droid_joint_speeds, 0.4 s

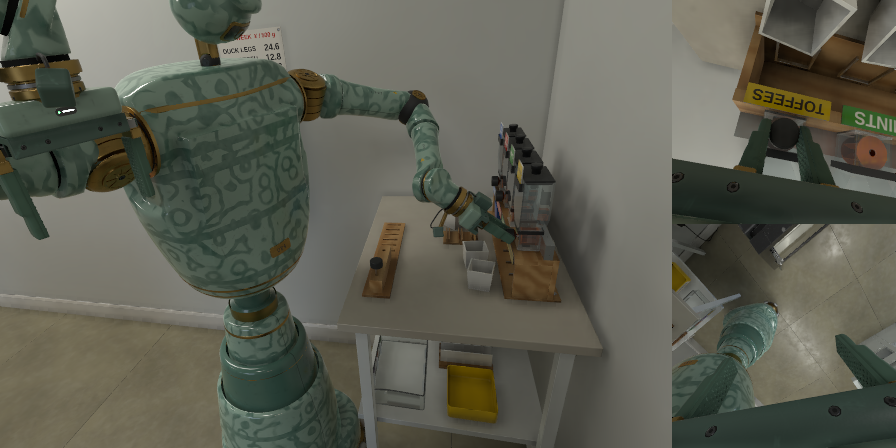R joints -39 99 88 132 -120 157 172, 248 -342 456, 0 0 -100, 0 -100 0, 110. L joints 70 61 -100 113 29 -83 -50, 520 362 140, 75 32 -58, -40 92 -1, 29. Torso joints 388. Base. Camera 730 -490 610, -58 68 -45, 79 61 -10

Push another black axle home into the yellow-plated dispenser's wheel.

[-0.01, 0.01, 0.00, -0.01, 0.01, -0.02, 0.01, 0.00, 0.02, -0.03, 0.01, -0.11, 0.00, 0.09, -0.06, 0.82, 0.000, -0.001, 0.000, 0.001]
